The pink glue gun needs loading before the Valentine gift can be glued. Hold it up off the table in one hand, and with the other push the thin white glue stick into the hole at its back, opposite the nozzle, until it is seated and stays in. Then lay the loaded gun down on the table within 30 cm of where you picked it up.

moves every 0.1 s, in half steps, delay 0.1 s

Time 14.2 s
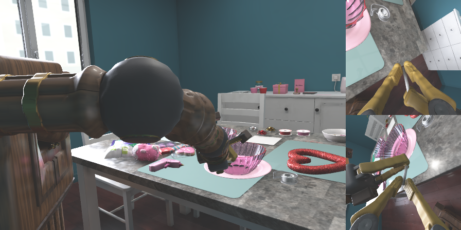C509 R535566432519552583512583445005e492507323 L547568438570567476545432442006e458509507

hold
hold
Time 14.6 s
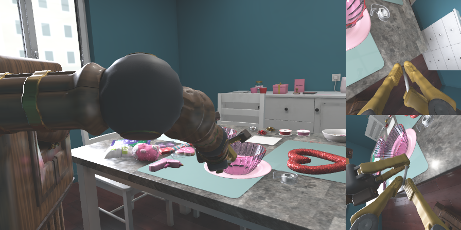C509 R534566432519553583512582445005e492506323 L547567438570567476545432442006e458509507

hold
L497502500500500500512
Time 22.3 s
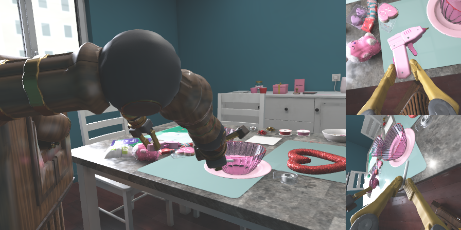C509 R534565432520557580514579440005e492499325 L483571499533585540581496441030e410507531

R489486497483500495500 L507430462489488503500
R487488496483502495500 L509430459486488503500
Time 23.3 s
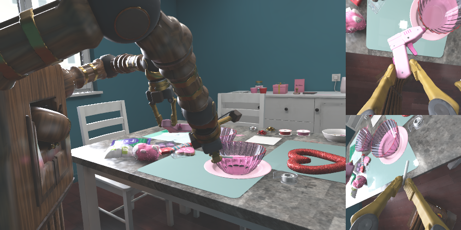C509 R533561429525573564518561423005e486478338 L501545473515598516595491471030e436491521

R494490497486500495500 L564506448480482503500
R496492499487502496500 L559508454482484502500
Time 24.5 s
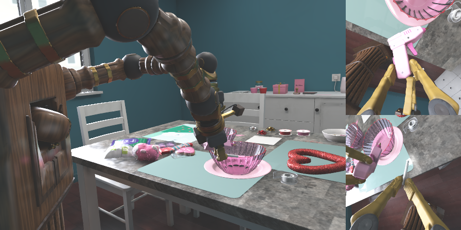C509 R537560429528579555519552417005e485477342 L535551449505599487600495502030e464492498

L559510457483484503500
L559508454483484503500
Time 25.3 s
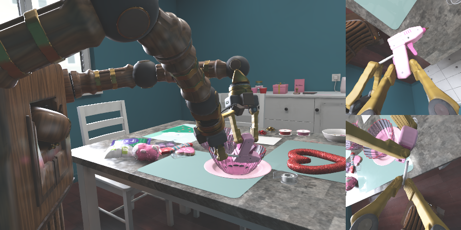C509 R537560429528579555519552417005e485477342 L556552432503594466597505522030e478500474

hold
hold
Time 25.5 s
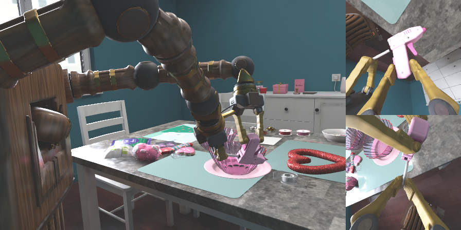C509 R537560429528579555519552417005e485477342 L559552430503593463597507525030e479501468

hold
hold
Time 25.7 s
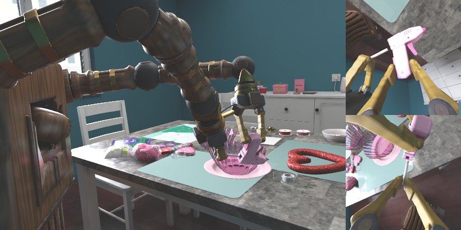C509 R537560429528579555519552417005e485477342 L559552430503592462596507527030e480501467

L479500496500502500500
hold
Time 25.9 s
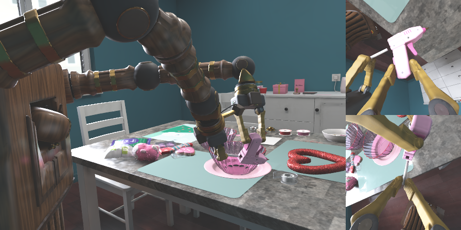C509 R537560429528579555519552417005e485477342 L560552430504592462596507527030e480501467

hold
L476498496
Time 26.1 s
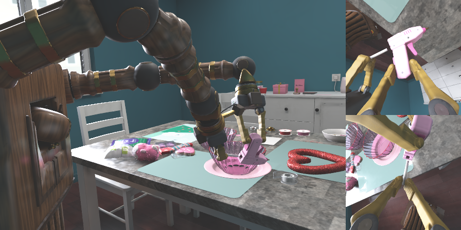C509 R537560429528579555519552417005e485477342 L560552429503592462596508526030e480501466

hold
hold
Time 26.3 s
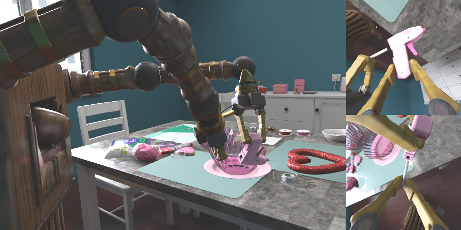C509 R537560429528579555519552417005e485477342 L560552429503592462596508526030e480501466

hold
R493498502 L477498495
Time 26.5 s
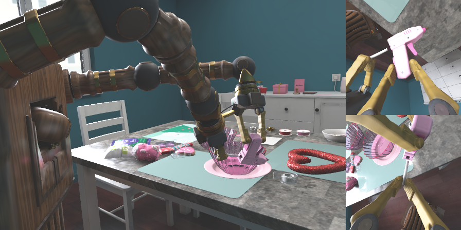C509 R537560429528579555519552417005e485477342 L560552429503592462596508526030e480501466

R494500503
R496502504
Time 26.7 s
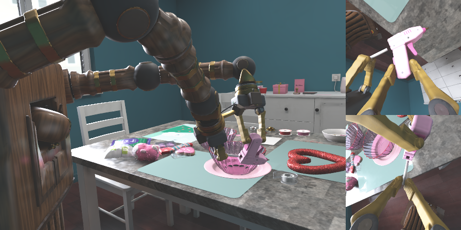C509 R537560429528579555519552417005e485477342 L560552429503592462596508526030e480501466

R497502506
R499502507500500497500
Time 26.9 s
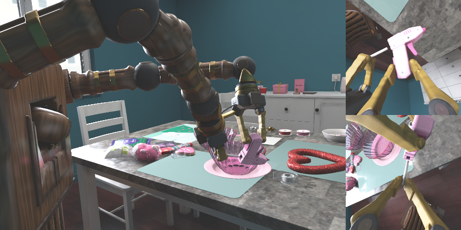C509 R537561430528579555519552417005e485477342 L560552429503592462596508526030e480501466

R502502507
R502502507
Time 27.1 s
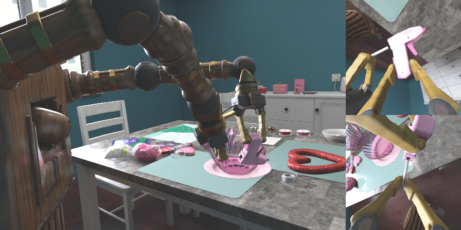C509 R537561430528578555519552417005e485478343 L560552429503592462596508526030e480501466

R503502506
R504500507
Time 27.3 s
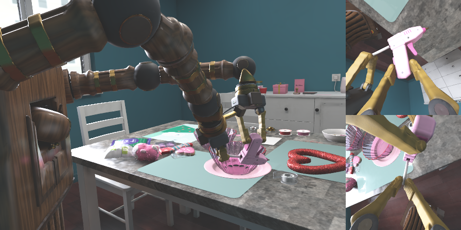C509 R538562431528578555519552417005e486479343 L560552429503592462596508526030e480501466

R506500506
R506500506
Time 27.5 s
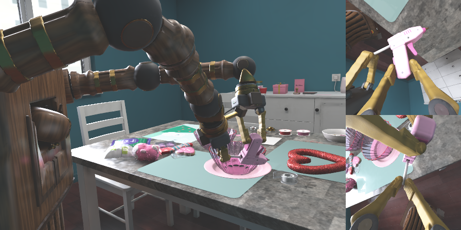C509 R539562431528578555519552417005e486480344 L560552429503592462596508526030e480501466

R506500506
R504500504
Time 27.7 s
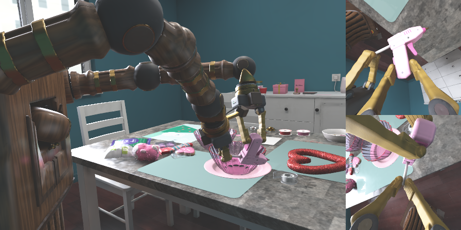C509 R540562432528578555519552417005e487482344 L560552429503592462596508526030e480501466

R506500506
R506500506
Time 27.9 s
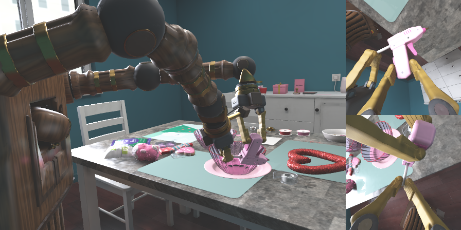C509 R541562432528579555519552417005e487482344 L560552429503592462596507526030e480501466

R506500506
R506500506
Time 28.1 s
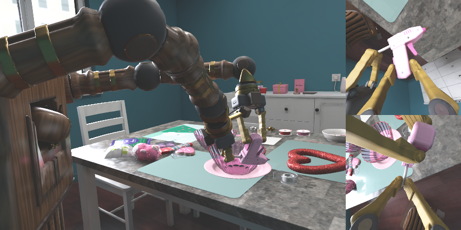C509 R542563432528578555519552417005e487484344 L560552429504592462596507526030e480501466

R506500506
R506500506
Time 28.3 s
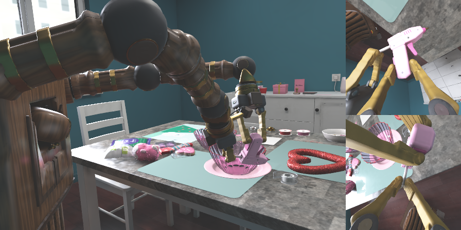C509 R543563433528578555519552417005e488485344 L560552429504592462596507526030e480501466

R506500506
R506502506
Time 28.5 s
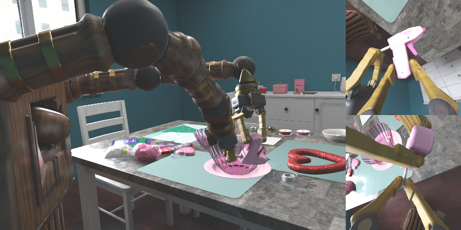C509 R544563433528578555519552417005e488486344 L560552430504592462596507526030e480501466

R507502504
R507502504
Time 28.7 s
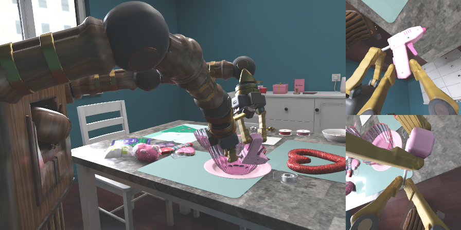C509 R545563434528578555519552417005e488488345 L560552430504592462596506527030e480501466

R509500506
R509500506
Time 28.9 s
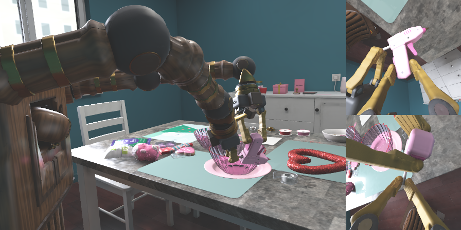C509 R546564434528578555519552417005e489488345 L560552430504592462596506527030e480501466

R509500506
hold
